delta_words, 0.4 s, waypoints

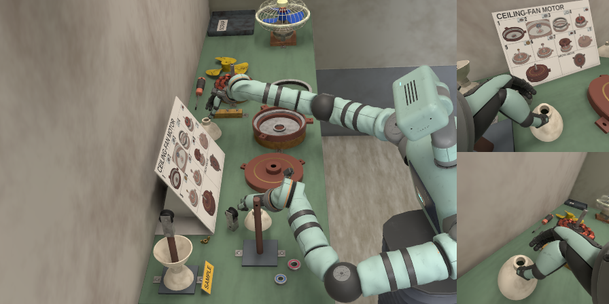R -157 1127 1770, -55 83 -8, -14 0 99, 46, tips 13 10 104, 18 68 105, 3 69 105. L -9 1142 1267, 2 81 59, 100 0 -3, 45, tips 12 -11 104, 18 -69 105, 4 -68 105. Base. Camera 1224, -5 60 80, 100 8 0

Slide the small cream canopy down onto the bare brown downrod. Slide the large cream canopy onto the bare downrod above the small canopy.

R left 14 down 33 near 1 tipaway 0 close 1t500500500i500500500m500500500 L right 1 down 30 away 14 tipaway 0 open 1t500500500i500500500m500500500 B500500500
